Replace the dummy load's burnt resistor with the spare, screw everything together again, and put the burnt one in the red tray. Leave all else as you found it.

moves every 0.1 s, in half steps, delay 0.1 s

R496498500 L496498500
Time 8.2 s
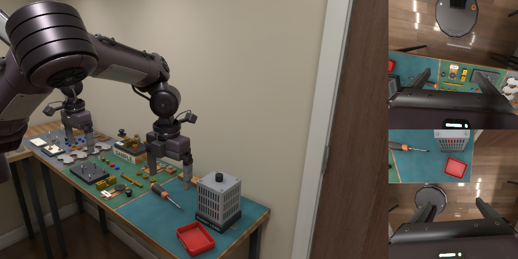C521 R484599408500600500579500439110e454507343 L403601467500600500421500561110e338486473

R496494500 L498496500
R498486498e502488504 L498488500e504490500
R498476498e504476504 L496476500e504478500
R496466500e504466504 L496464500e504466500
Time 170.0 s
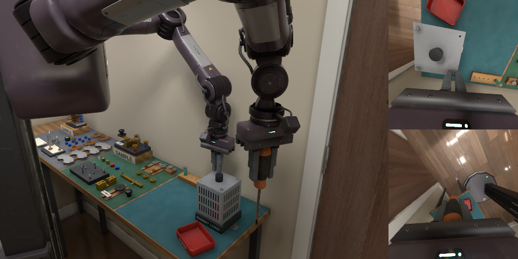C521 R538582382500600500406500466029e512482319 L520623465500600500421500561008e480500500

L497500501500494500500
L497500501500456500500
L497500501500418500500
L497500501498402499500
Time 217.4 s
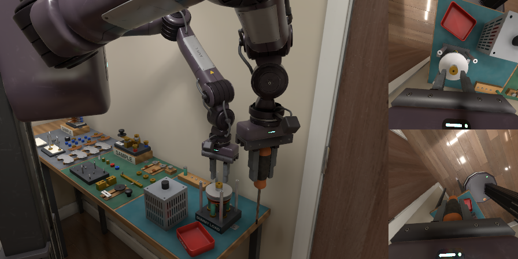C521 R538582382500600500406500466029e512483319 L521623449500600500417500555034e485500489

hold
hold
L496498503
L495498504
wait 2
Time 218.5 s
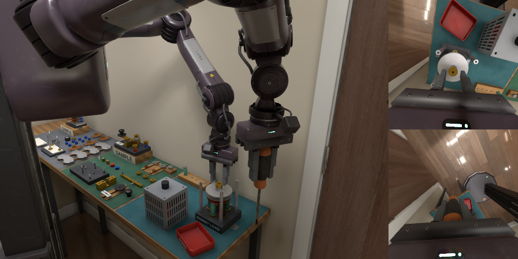C521 R538582382500600500406500466029e512483319 L521627449500600500416500555034e485504488

L497512501
hold
hold
L496498500501500498466
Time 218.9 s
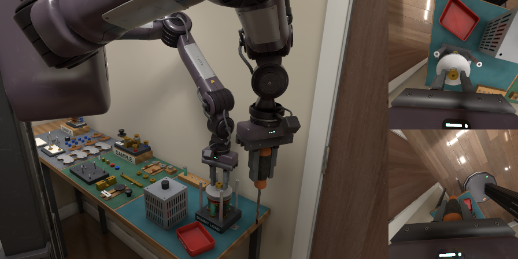C521 R538582382500600500406500466029e512483319 L521630449500600500417500555034e485505487

L497498501
hold
hold
hold
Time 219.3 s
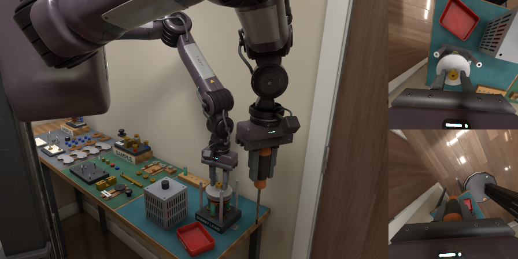C521 R538582382500600500406500466029e512483319 L521630449500600500417500555032e485505487

hold
L496498503500494500500
L496498503500456500500
L496498503500414500500
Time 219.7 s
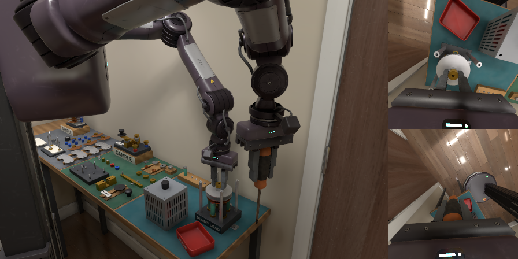C521 R538582382500600500406500466029e512483319 L521630449500600500413500550024e485507488

L497498501498396499500
L497498501498394499500
L497498501500394500500
L497498501500392500500
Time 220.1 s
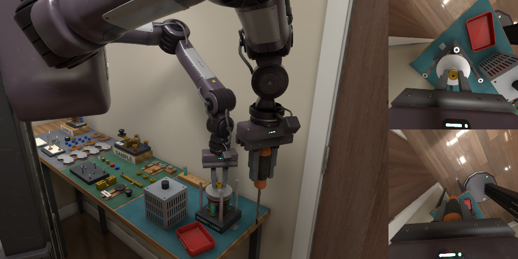C521 R538582382500600500406500466029e512483319 L521630449500600500403500474023e482514493

L497498501498392499500
L497498501498394499500
L497498501500394500500
L497498501500394500500
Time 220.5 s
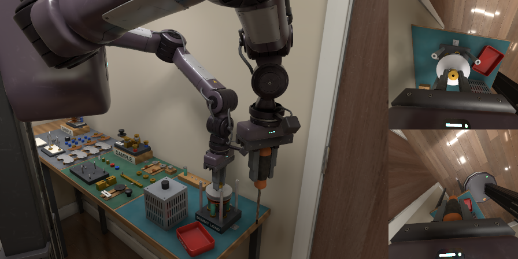C521 R538582382500600500406500466029e512483319 L521630449500600500454500411023e478522497

L497498501500394500500
L497498501500394500500
L496498503500394500500
L496498503500394500500
